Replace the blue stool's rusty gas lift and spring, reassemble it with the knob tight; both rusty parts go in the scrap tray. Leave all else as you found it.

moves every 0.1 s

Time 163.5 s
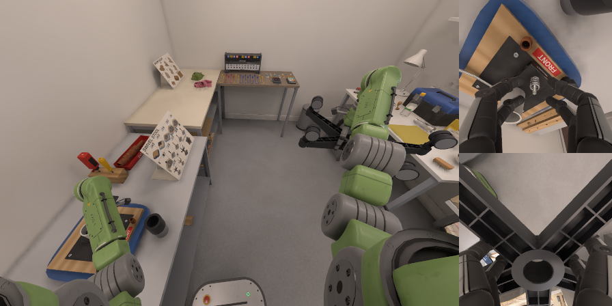C546 R621611377500600500543500590118t517436645i518570644m482546646r482460646e584569311 L371672305479596484564501423037t518527647i518474647m482473646r482527647e431617254

Ri492428494m496425460r497569462 L494489487502523496500
Ri492428493m496425459r497569462 L493491482502533495500
Ri492428494m496425460r497569462 L492491478502541493500
Ri492428494m496425460r497569463 L492490476501545492500
Ri492428494m496425460r497569463 L491487476500547492500
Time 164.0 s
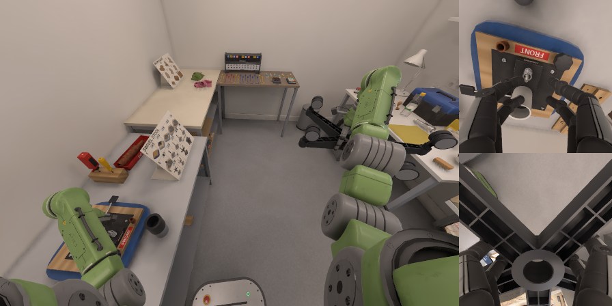C546 R621611377500600500543500590118t517436645i518570644m482546646r482460646e584569311 L368666297484599499506500400037t518527647i518474647m482473646r482527647e433619246

Ri492428494m496425460r497569462 L491485477498548492500e491499498
Ri492428494m496425460r497569462 L492484479497546492500e488495502
Ri492428494m496425460r497569462 L492483481496542493500e486492504
Ri492428494m496425460r497569463 L494484485496532494500
Ri492428494m496425460r497569462 L496488489497522496500
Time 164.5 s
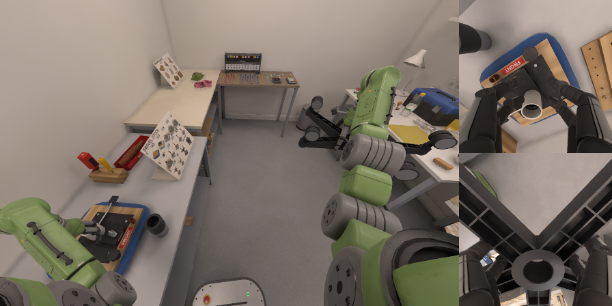C546 R621611377500600500543500590118t517436645i518570644m482546646r482460646e584569311 L366658287498600501435499424037t518527647i518474647m482473646r482527647e428617245

Ri492428494m496425460r497569462 L498493494498512498500
Ri492428494m496425460r497569462 L498497497
Ri492428494m496425460r497569463
Ri492428494m496425460r497569463
Ri492428494m496425460r497569462
Ri492428494m496425460r497569462 B501500498
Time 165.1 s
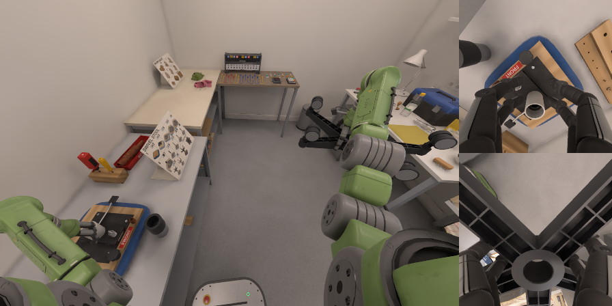C546 R621611377500600500543500590118t517436645i518570644m482546646r482460646e584569311 L365656286499600499427499431037t518527647i518474647m482473646r482527647e427615246

Ri492428494m496425460r497569462 B503499493
Ri492428494m496425460r497569463 B506499487
Ri492428494m496425460r497569463 B509499482
Ri492428494m496425460r497569462 B511498477
Ri492428494m496425460r497569462 B514497471
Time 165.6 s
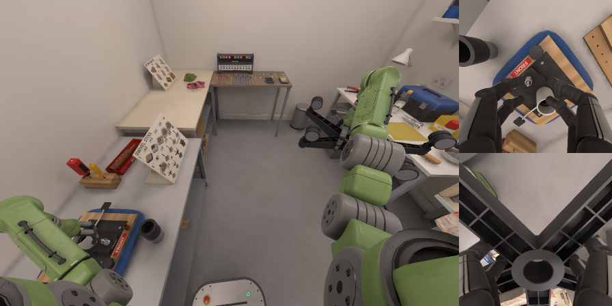C546 R621611377500600500543500590118t517436645i518570644m482546646r482460646e585569312 L365656286499600500427499431037t518527647i518474647m482473646r482527647e428615248

Ri492428494m496425460r497569462 B516497466
Ri492428494m496425460r497569463 B518496461
Ri492428494m496425460r497569463 B520496457
Ri492428494m496425460r497569462 B523495452
Ri492428494m496425460r497569462 B525495447
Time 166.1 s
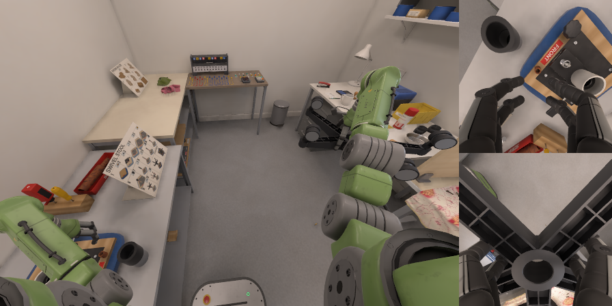C546 R621611377500600500543500590118t517436645i518570644m482546646r482460646e586569311 L365656286499600499427499431037t518527647i518474647m482473646r482527647e428615249

Ri492428493m496425459r497569462 B527494443
Ri492428494m496425460r497569463 B529493438
Ri492428494m496425460r497569463 B531493435
Ri492428494m496425460r497569463 B532492431
Ri492428494m496425460r497569462 B534492428
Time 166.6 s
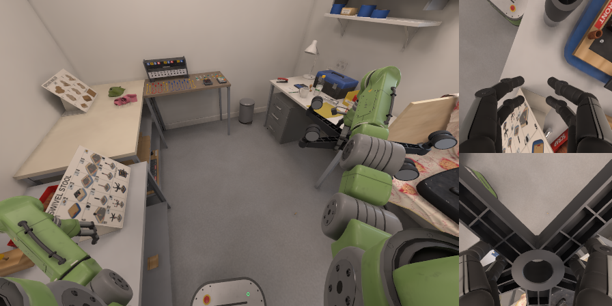C546 R621611377500600500543500590118t517436645i518570644m482546646r482460646e584569311 L365656286500600499427499431037t518527647i518474647m482473646r482527647e427615246

Ri492428494m496425460r497569462 B535491424
Ri492428494m496425460r497569463 B536491422
Ri492428494m496425460r497569463 B537491419
Ri492428494m496425460r497569463 B539491417
Ri492428494m496425460r497569463 B540490415
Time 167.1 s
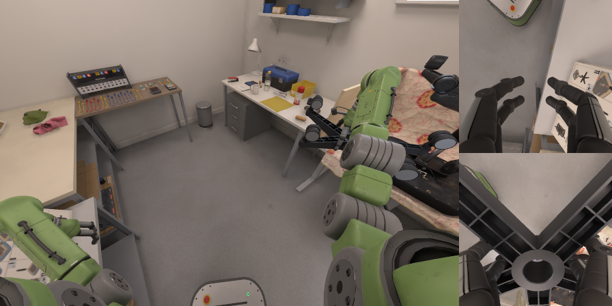C546 R621611377500600500543500590118t517436645i518570644m482546646r482460646e587569311 L365656286500600499427499431037t518527647i518474647m482473646r482527647e429615250

Ri492428494m496425460r497569463 B540490414
Ri492428494m496425460r497569463 B541490413
Ri492428494m496425460r497569463 B541490411
Ri492428494m496425460r497569463 B541490411
Ri492428494m496425460r497569463 B541489411
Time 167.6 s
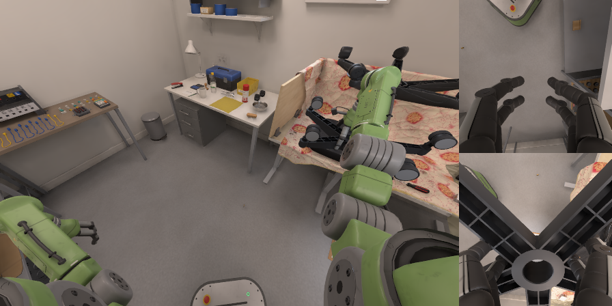C546 R621611376500600500543500590118t517436645i518570644m482546646r482460646e584569311 L365656286500600499427499431037t518527647i518474647m482473646r482527647e428615245

Ri492428494m496425460r497569463 B542489412
Ri492428494m496425460r497569463 B541490412
Ri492428494m496425460r497569463 B541490412
Ri492428494m496425460r497569463 B540490413
Ri492428494m496425460r497569463 B540490415
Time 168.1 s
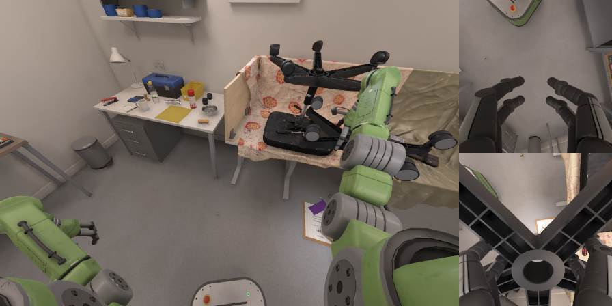C546 R621611376500600500543500590118t517436645i518570644m482546646r482460646e584569311 L365656286500600499427499431037t518527647i518474647m482473646r482527647e428615245

Ri492428494m496425460r497569463 B539490417
Ri492428494m496425460r497569463 B538491419
Ri492428494m496425460r497569463 B536491421
Ri492428494m496425460r497569463 B535492424
Ri492428494m496425460r497569463 B534492428
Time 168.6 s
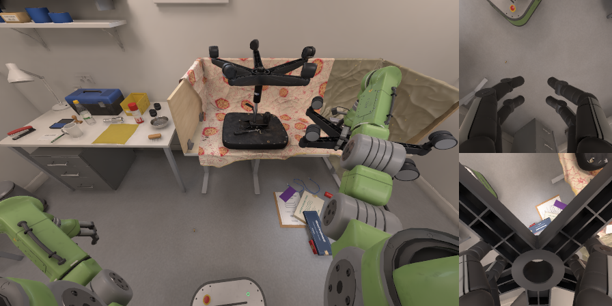C546 R621611376500600500543500590118t517436645i518570644m482546646r482460646e584569311 L365656286500600499427499431037t518527647i518474647m482473646r482527647e427615245

Ri492428494m496425460r497569463 B532493431
Ri492428494m496425460r497569463 B530493435
Ri492428494m496425460r497569463 B529493438
Ri492428494m496425460r497569463 B527494442
Ri492428494m496425460r497569463 B525495446
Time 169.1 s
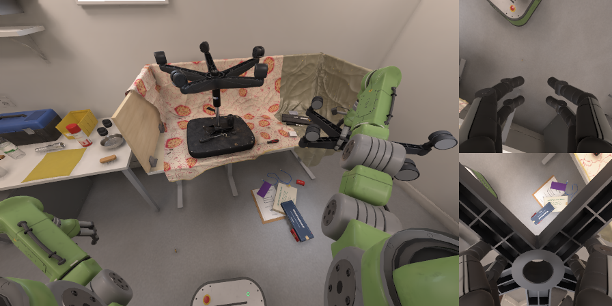C546 R621611376500600500543500590118t517436645i518570644m482546646r482460646e584569311 L365656286499600499427499431037t518527647i518474647m482473646r482527647e427615245

Ri492428494m496425460r497569463 B523495451
Ri492428494m496425460r497569463 B521495457
Ri492428494m496425460r497569463 B519496461
Ri492428494m496425460r497569463 B516497466
Ri492428494m496425460r497569463 B514498471
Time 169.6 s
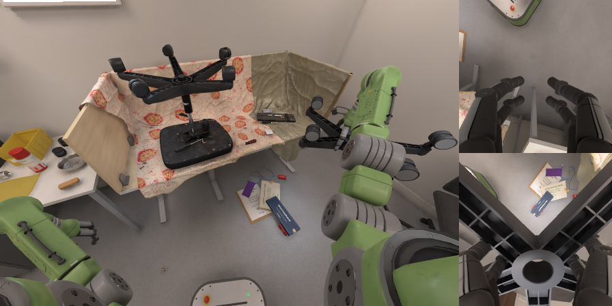C546 R621611376500600500543500590118t517436645i518570644m482546646r482460646e584569311 L365656286499600499427499431037t518527647i518474647m482473646r482527647e427615245

Ri492428494m496425460r497569463 B511498476
Ri492428494m496425460r497569463 B509498481
Ri492428494m496425460r497569463 B506499487
Ri492428494m496425460r497569463 B503500493
Ri492428494m496425460r497569463
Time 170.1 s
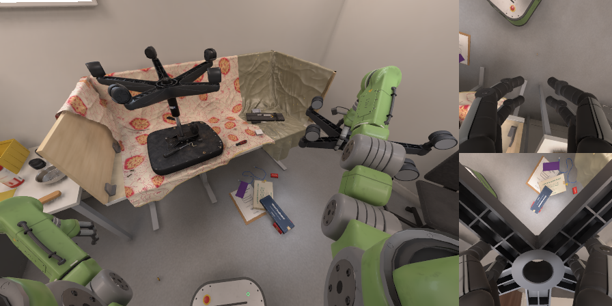C546 R621611376500600500543500590118t517436645i518570644m482546646r482460646e584569311 L365656286499600499427499431037t518527647i518474647m482473646r482527647e427615245

Ri492428494m496425460r497569463
Ri492428494m496425460r497569463
Ri492428494m496425460r497569463
Ri492428494m496425460r497569463
Ri492428494m496425460r497569463
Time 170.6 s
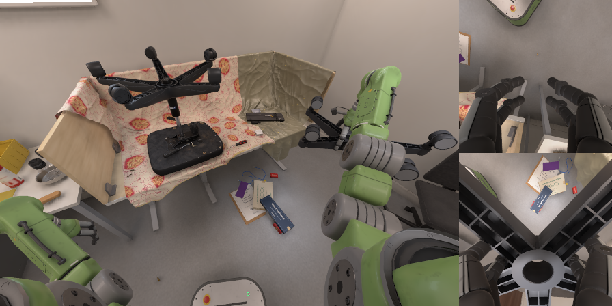C546 R621611377500600500543500590118t517436645i518570644m482546646r482460646e584569311 L365656286499600499427499431037t518527647i518474647m482473646r482527647e427615246

Ri492428494m496425460r497569463
Ri492428494m496425460r497569463
Ri492428494m496425460r497569463
Ri492428494m496425460r497569463
Ri492428494m496425460r497569463
R498496498i492428494m496425460r497569463 L499501499
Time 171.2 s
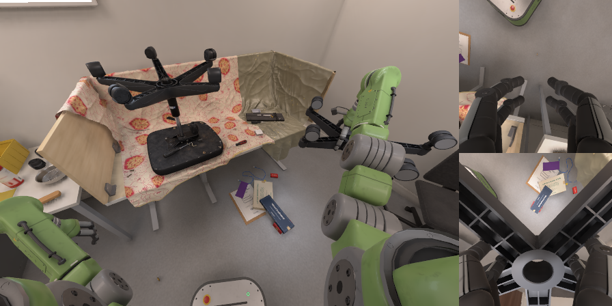C546 R621611377500600500543500590118t517436645i518570644m482546646r482460646e584569311 L365656286499600499427499431037t518527647i518474647m482473646r482527647e427615246

R498498498i492428494m496425460r497569463e500501502 L499504498e499504501
R498501497i492428494m496425460r497569463e500504501 L499508498e499508501
R498504497i492428494m496425460r497569463e500507501 L499511498e499511501
R498508497i492428494m496425460r497569463e500511501 L498514499e499514501
R498512498i492428494m496425460r497569463e500514502 L498517498e499517501
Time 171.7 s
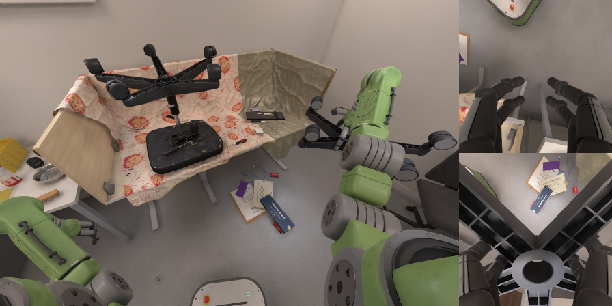C546 R621611377500600500543500590118t517436645i518570644m482546646r482460646e584569311 L365656286499600499427499431037t518527647i518474647m482473646r482527647e427615246

R498514498i492428494m496425460r497569463e500517502 L499521498e500520501
R498516498i492428494m496425460r497569463e500519502 L499523498e500522501
R498520497i492428494m496425460r497569463e500522501 L499526499e500524501
R498521497i492428494m496425460r497569463e500523501 L499527498e500525501
R498519498i492428494m496425460r497569463e500522502 L499525498e500525501
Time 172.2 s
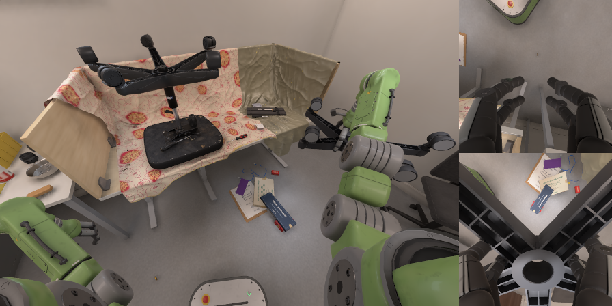C546 R621613376500600500543500590118t517436645i518570644m482546646r482460646e584570311 L365657286500600499427499431037t518527647i518474647m482473646r482527647e427616246

R498517498i492428494m496425460r497569463e500520502 L499523498e499524501
R498517498i492428494m496425460r497569463e500520502 L498523498e499523501
R498516498i492428494m496425460r497569463e500519502 L498523498e499523501
R498515498i492428494m496425460r497569463e500519502 L499522499e499522501
R499516498i492428494m496425460r497569463e500519501 L499522499e500522501
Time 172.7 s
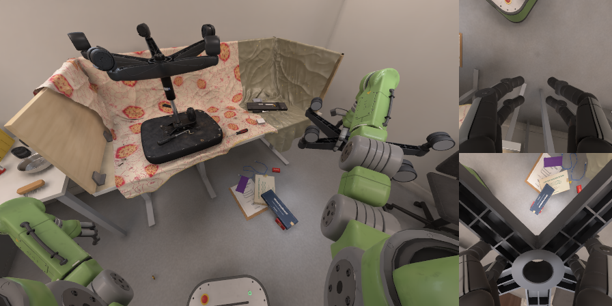C546 R621612377500600500543500590118t517436645i518570644m482546646r482460646e584570311 L365657286500600499427499431037t518527647i518474647m482473646r482527647e427616246

R499517498i492428494m496425460r497569463e500519501 L499523498e500522501
R498516497i492428494m496425460r497569463e500518501 L499522498e500522501
R498514497i492428494m496425460r497569463e500517501 L499520499e499521501
R498515498i492428494m496425460r497569463e500518502 L499521499e499521501
R498515498i492428494m496425460r497569463e500519502 L499522498e500521501
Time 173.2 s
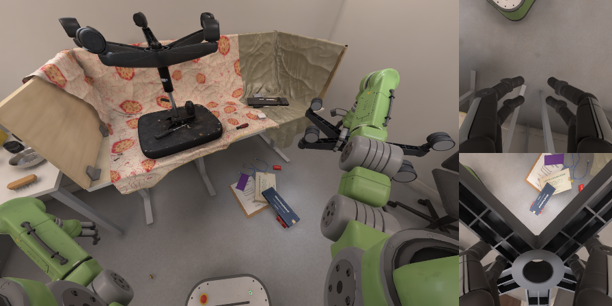C546 R621613377500600500543500590118t517436645i518570644m482546646r482460646e584570311 L365658286499600499427499431037t518527647i518474647m482473646r482527647e427616246

R498515498i492428494m496425460r497569463e500518502 L499521498e500521501
R499514498i492428494m496425460r497569463e500517502 L499520499e499521501
R499514498i492428494m496425460r497569463e500517502 L499520499e499520501
R499514498i492428494m496425460r497569463e500517501 L499520499e499520501
R498514498i492428494m496425460r497569463e500517501 L499520498e499520501
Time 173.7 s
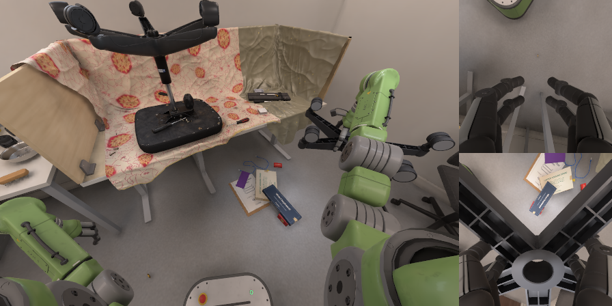C546 R621613377500600500543500590118t517436645i518570644m482546646r482460646e584571311 L365658286499600499427499431037t518527647i518474647m482473646r482527647e427617246

R498514498i492428494m496425460r497569463e500517501 L499521498e500520501
R498514498i492428494m496425460r497569463e500517502 L499521499e500520501
R498514498i492428494m496425460r497569463e500517501 L499520499e499520501
R498514498i492428494m496425460r497569463e500517501 L499520499e499520501
R499513498i492428494m496425460r497569463e500516502 L499520499e499520501
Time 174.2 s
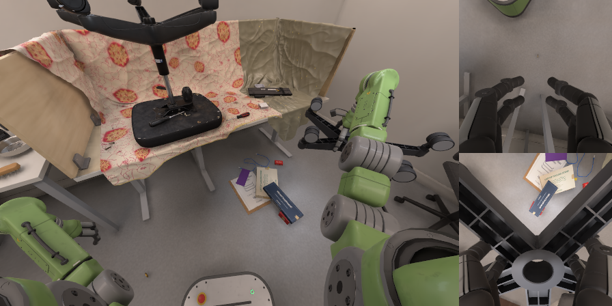C546 R621613377500600500543500590118t517436645i518570644m482546646r482460646e584570311 L365658286499600499427499431037t518527647i518474647m482473646r482527647e427616246

R499513498i492428494m496425460r497569463e500516502 L499520499e500519501
R499513498i492428494m496425460r497569463e500516502 L499519499e500519501
R498513498i492428494m496425460r497569463e500516501 L499519498e500519501
R498513498i492428494m496425460r497569463e500516501 L499519498e500519501
R499512499i492428494m496425460r497569463e500515502 L499518499e500518501
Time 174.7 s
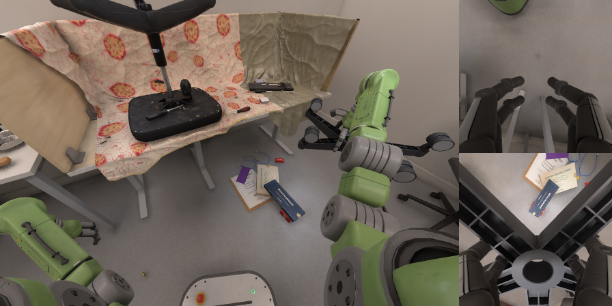C546 R621613377500600500543500590118t517436645i518570644m482546646r482460646e584571311 L365658286499600499427499431037t518527647i518474647m482473646r482527647e427616246

R499512499i492428494m496425460r497569463e500514502 L499517499e499518501
R499513498i492428494m496425460r497569463e500515501 L499518499e500518501
R498512498i492428494m496425460r497569463e500515501 L499518499e500518501
R498510498i492428494m496425460r497569463e500514501 L499517499e500517501
R499510498i492428494m496425460r497569463e500514501 L499517499e500517501
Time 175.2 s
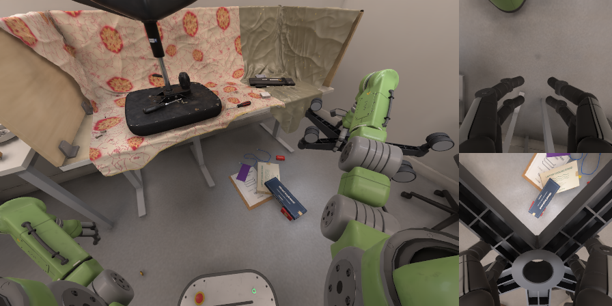C546 R621613377500600500543500590118t517436645i518570644m482546646r482460646e584571311 L365658286499600499427499431037t518527647i518474647m482473646r482527647e427617246

R499511498i492428494m496425460r497569463e500515501 L499518499e500517500
R499512498i492428494m496425460r497569463e500514502 L500518499e500517500
R498510499i492428494m496425460r497569463e500513502 L500516499e500516500
R498509499i492428494m496425460r497569463e500512502 L499515499e500516501
R499509499i492428494m496425460r497569463e500513501 L499516499e499516501
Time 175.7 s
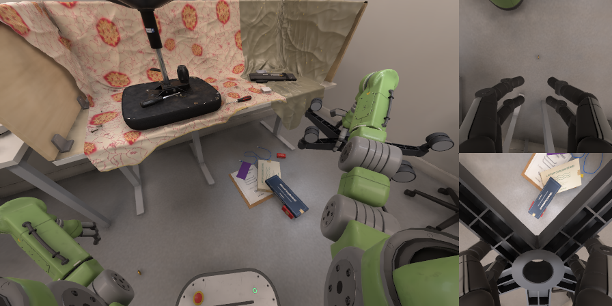C546 R621613377500600500543500590118t517436645i518570644m482546646r482460646e584571312 L365658286499600499427499431037t518527647i518474647m482473646r482527647e427617246

R499510498i492428494m496425460r497569463e500513501 L499516499e500516501
R499510498i492428494m496425460r497569463e500513501 L499516499e500516500
R499509498i492428494m496425460r497569463e500512501 L499514499e499516501
R499507498i492428494m496425460r497569463e501510502 L499512498e499514501
R499503499i492428494m496425460r497569463e501507502 L499509499e499511501
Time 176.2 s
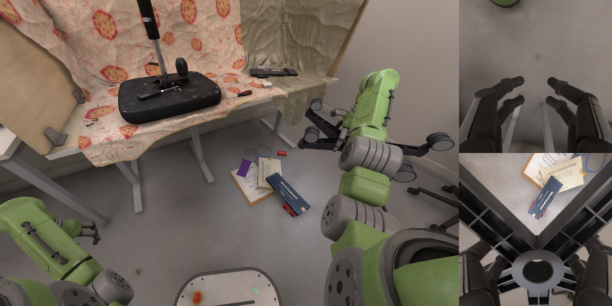C546 R621613377500600500543500590118t517436645i518570644m482546646r482460646e584570311 L365657286499600499428499431037t518527647i518474647m482473646r482527647e427616246

R499499499i492428494m496425460r497569463e500503502 L499506499e499507501
Ri492428494m496425460r497569463 Le500503501
Ri492428494m496425460r497569463e500498501 Le500501501
Ri492428494m496425460r497569463 L500501499
Ri492428494m496425460r497569463
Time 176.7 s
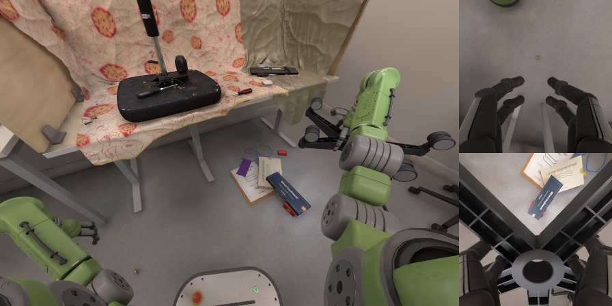C546 R621612377500600500543500590118t517436645i518570644m482546646r482460646e584570312 L365657286499600499427499431037t518527647i518474647m482473646r482527647e427616246

Ri492428494m496425460r497569463
Ri492428494m496425460r497569463
R498498498i492428494m496425460r497569463e500501501 L499504499e500504501
R498503498i492428494m496425460r497569463e500507501 L499510499e500510501
R499510498i492428494m496425460r497569463e500513501 L499516499e500516501
R499515499i492428494m496425460r497569463e500517501 L499521499e500520500
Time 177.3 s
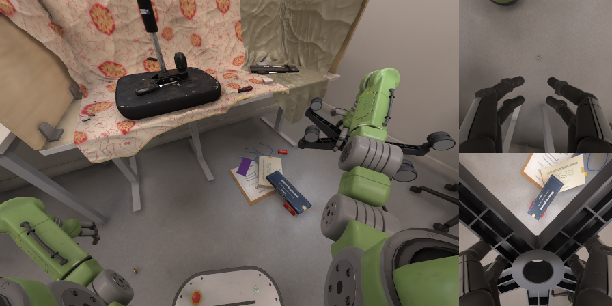C546 R621612377500600500543500590118t517436645i518570644m482546646r482460646e584569312 L365657286499600499427499431037t518527647i518474647m482473646r482527647e427616246

R499520499i492428494m496425460r497569463e500522501 L500526499e500524500
R499521499i492428494m496425460r497569463e500524501 L500527499e500526500
R499520499i492428494m496425460r497569463e500522501 L499525499e500525501
R499518498i492428494m496425460r497569463e500521501 L499524499e500524501
R499517498i492428494m496425460r497569463e500520501 L499524499e500523501
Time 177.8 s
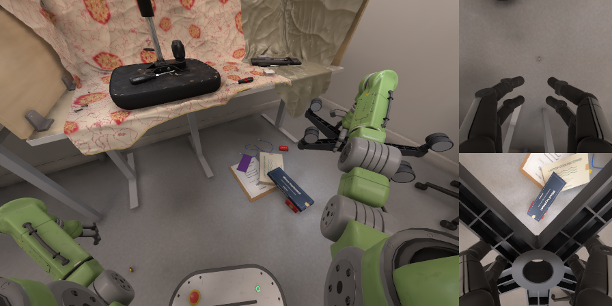C546 R621614377500600500543500590118t517436645i518570644m482546646r482460646e584570312 L365659286499600499427499431037t518527647i518474647m482473646r482527647e427616246

R499516499i492428494m496425460r497569463e500519501 L499523499e500522501
R499516499i492428494m496425460r497569463e500519501 L499522499e500522501
R498516499i492428494m496425460r497569463e500519501 L500522499e500522501
R499515499i492428494m496425460r497569463e500519501 L500521500e500522501
R499515499i492428494m496425460r497569463e500519501 L500521500e500522501
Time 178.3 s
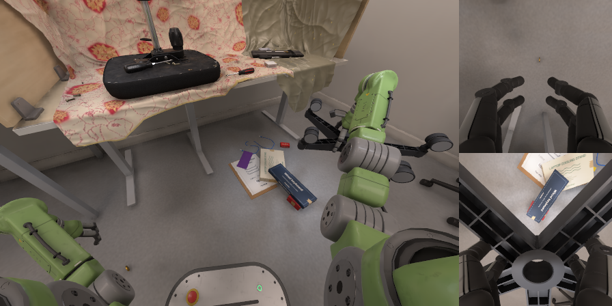C546 R621614377500600500543500590118t517436645i518570644m482546646r482460646e584572312 L365659286499600499427499431037t518527647i518474647m482473646r482527647e427618246

R499516498i492428494m496425460r497569463e500519501 L499522499e500522501
R499515499i492428494m496425460r497569463e500518501 L499522499e500521500
R499514499i492428494m496425460r497569463e500517501 L499521499e500520500
R499513499i492428494m496425460r497569463e500516501 L500519499e500520501
R499511499i492428494m496425460r497569463e500515501 L500517499e499519501
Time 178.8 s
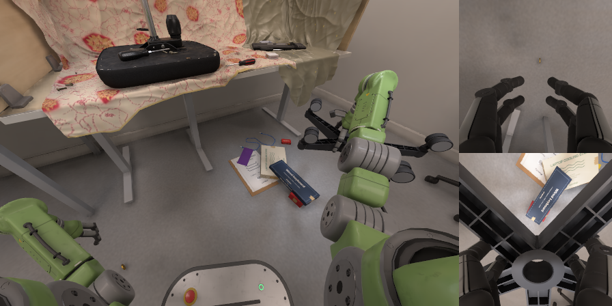C546 R621614377500600500543500590118t517436645i518570644m482546646r482460646e584571312 L365659286499600499428499431037t518527647i518474647m482473646r482527647e427617246

R499507499i492428494m496425460r497569463e501512502 L500513500e498516502
Ri492428494m496425460r497569463e500505502 L499507500e499509501
Ri492428494m496425460r497569463
Ri492428494m496425460r497569463
Ri492428494m496425460r497569463
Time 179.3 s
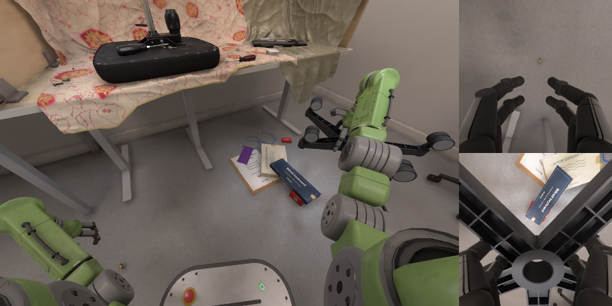C546 R621612377500600500543500590118t517436645i518570644m482546646r482460646e584571312 L365658286499600499427499431037t518527647i518474647m482473646r482527647e427617247

R499496499i492428494m496425460r497569463
Ri492428494m496425460r497569463
Ri492428494m496425460r497569463 Lt500504501i500496501m500496501r500504501
Ri492428494m496425460r497569463 Lt500517504i500483503m500483504r500517504
Ri492428494m496425460r497569463 Lt500530503i500466502m500467503r500533503
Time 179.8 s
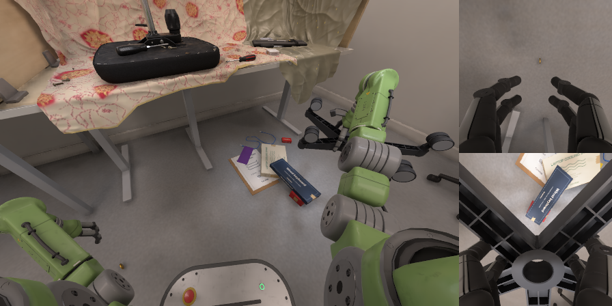C546 R621613377500600500543500590118t517436645i518570644m482546646r482460646e584571312 L365658286499600499427499431058t518538650i518463649m482463649r482537650e427617246

Ri492428494m496425460r497569463 Lt500539499i500460499m500460499r500540499
Ri492428494m496425460r497569463 Li500469496m500469496r500531496
Ri492428494m496425460r497569463 Lt500517496
Ri492428494m496425460r497569463 Lt500506498m500494498
Ri492428494m496425460r497569463
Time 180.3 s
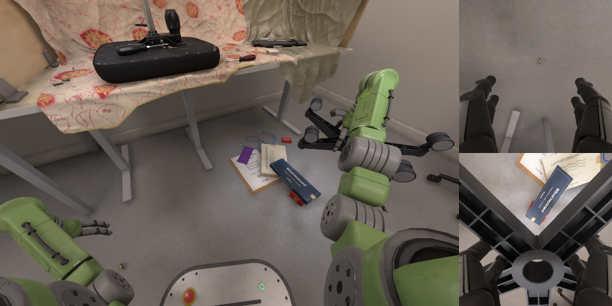C546 R621613377500600500543500590118t517436645i518570644m482546646r482460646e584571312 L365658286499600499427499431126t518573647i518427647m482427647r482573647e427617246

Ri492428494m496425460r497569463 Li500499500
Ri492428494m496425460r497569463 Lt500498500i500502500m500501500r500499500
Ri492428494m496425460r497569463 L500507498t500490500i500508500m500507500r500494500
Ri492428494m496425460r497569463 L500517497t500488500i500512500m500512500r500488500
Ri492428494m496425460r497569463 L499532496t500489500i500512500m500512500r500489500
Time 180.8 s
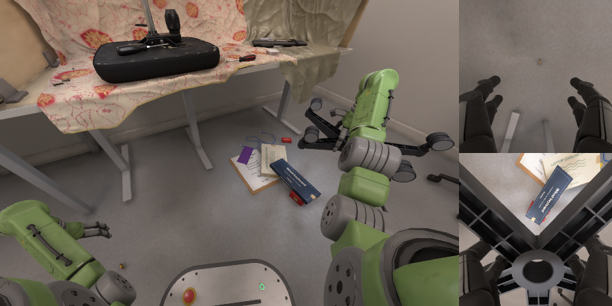C546 R621613377500600500543500590118t517436645i518570644m482546646r482460646e584571312 L365663286500600499428499431110t518563647i518436647m482436647r482564647e428619246

Ri492428494m496425460r497569463 L498544494500499500500t500493500i500512500m500511500r500490500
Ri492428494m496425460r497569463 L499554493500498500500t500495500i500512500m500511500r500489500
Ri492428494m496425460r497569463 L499558492501498500500t500496500i500512500m500511500r500489500
Ri492428494m496425460r497569463 L500560492t500495500i500512499m500511500r500490500
Ri492428494m496425460r497569463 L499559492501499500500t500493499i500512493m500511495r500489497
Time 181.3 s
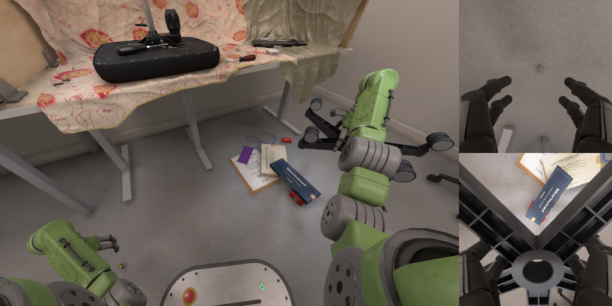C546 R621613377500600500543500590118t517436645i518570644m482546646r482460646e584571312 L365692282501600499429500429083t518554647i518455646m482453647r482549647e430632244

Ri492428494m496425460r497569463 L499560491t500492500i500512488m500512491r500489493
Ri492428494m496425460r497569463 L499560491501498501500t500491500i500512486m500512486r500488488
Ri492428494m496425460r497569463 L499558492t500491496i500509491m500511489r500488487
Ri492428494m496425460r497569463 L499553493t500491492i500503495m500504493r500491490
Ri492428494m496425460r497569463 L500542495t500491489i500502498m500503497r500497495
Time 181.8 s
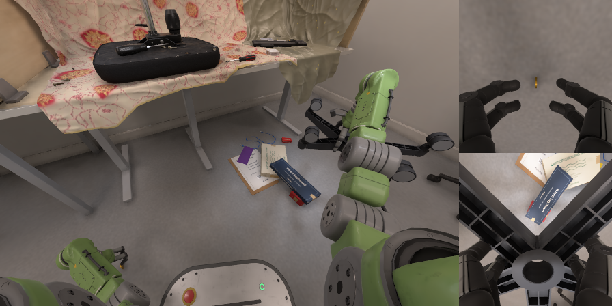C546 R621613377500600500543500590118t517436645i518570644m482546646r482460646e584571312 L364719278501600500431500428054t518540643i518470631m482469632r482531632e430639243

Ri492428494m496425460r497569463 L500530498500499501500t500489488m500502499r500498499
Ri492428494m496425460r497569463 L500517499t500493498i500505499m500503499r500498499
Ri492428494m496425460r497569463 Lt500504504i500501500m500501500r500499500
Ri492428494m496425460r497569463 L500501500501500500500t500503500
Ri492428494m496425460r497569463 Lt500498494
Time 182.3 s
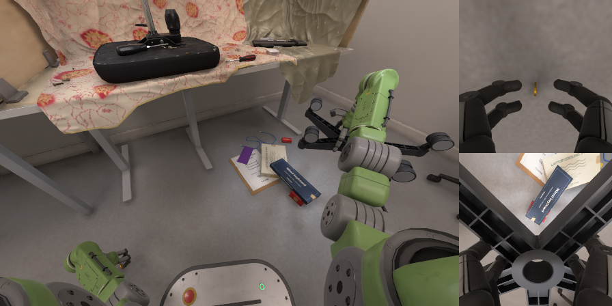C546 R621613377500600500543500590118t517436645i518570644m482546646r482460646e584571312 L364727277500600500431500427046t518534636i518472630m482471631r482529631e429641243

Ri492428494m496425460r497569463 Lt500494493
Ri492428494m496425460r497569463 L498506499t500498498i500502499m500503499r500497499
Ri492428494m496425460r497569463 L496513497t500502501i500499500m500500499r500501500
Ri492428494m496425460r497569463 L495519496t500499500m500499500r500501500
Ri492428494m496425460r497569463 L495521495m500499501
